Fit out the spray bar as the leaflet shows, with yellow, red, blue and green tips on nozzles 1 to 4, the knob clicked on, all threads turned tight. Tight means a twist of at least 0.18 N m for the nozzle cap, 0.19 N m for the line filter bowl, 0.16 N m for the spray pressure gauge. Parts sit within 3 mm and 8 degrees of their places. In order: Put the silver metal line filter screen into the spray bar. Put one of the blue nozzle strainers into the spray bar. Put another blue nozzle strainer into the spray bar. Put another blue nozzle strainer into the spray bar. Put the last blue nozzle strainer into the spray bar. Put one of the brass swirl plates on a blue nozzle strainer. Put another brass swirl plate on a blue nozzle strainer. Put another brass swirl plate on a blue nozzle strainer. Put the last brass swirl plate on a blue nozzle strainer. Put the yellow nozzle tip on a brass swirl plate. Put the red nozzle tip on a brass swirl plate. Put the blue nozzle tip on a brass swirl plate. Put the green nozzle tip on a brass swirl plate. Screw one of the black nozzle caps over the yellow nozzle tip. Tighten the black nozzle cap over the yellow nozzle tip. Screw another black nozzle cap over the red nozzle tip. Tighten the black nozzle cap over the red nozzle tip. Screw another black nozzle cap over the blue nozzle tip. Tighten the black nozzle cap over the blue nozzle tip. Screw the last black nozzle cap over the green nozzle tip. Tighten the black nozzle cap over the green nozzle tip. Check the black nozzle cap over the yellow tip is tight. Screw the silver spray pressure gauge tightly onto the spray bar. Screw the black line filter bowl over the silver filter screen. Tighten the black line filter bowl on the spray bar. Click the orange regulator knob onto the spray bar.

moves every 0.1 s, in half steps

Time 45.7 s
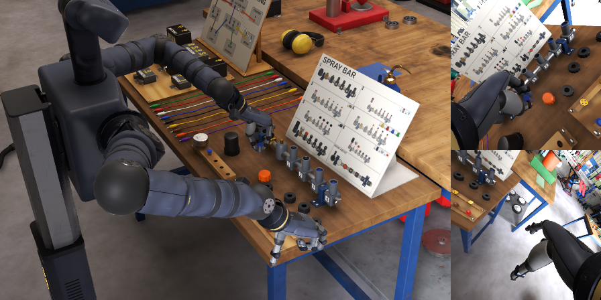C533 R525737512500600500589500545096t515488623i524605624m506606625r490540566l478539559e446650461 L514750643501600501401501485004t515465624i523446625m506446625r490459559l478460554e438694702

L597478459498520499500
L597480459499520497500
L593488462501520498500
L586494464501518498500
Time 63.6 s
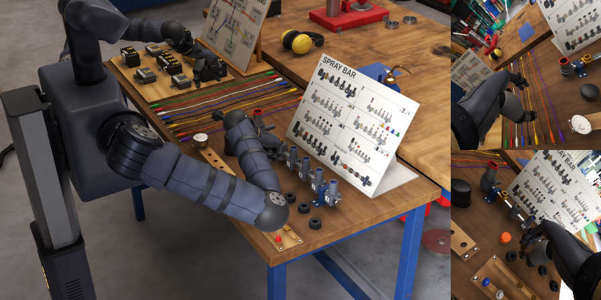C533 R515751626503600502572496569011t515534624i524560626m506559625r490541563l478539557e512719529 L472727708500600500420500440060t515491624i524416625m506415626r490460566l479461560e375681719

R577466566502472501500
R580480568502474501500e515470543
R577492565501476498500e511472548
R561506551501484498500e505486542
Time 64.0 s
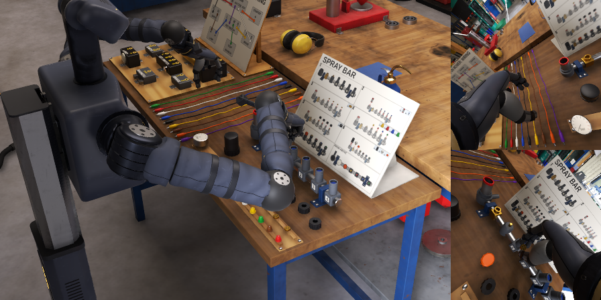C533 R532746640502600503557497582011t515534624i524560626m506559625r490541563l478539557e515712539 L472727708500600500420500440060t515491624i524416625m506415626r490460566l479461560e375681719

R539518535e500498530
R519516517
hold
hold
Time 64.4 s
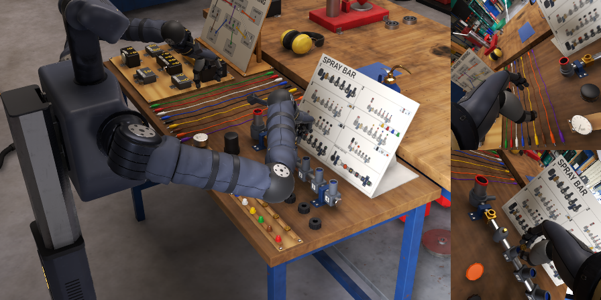C533 R537749645502600503554496584011t515534624i524560626m506559625r490541563l478539557e515712544 L473727708500600500420500440060t515491624i524416625m506415626r490460566l479461560e375681719

hold
hold
R499506497
R499512497
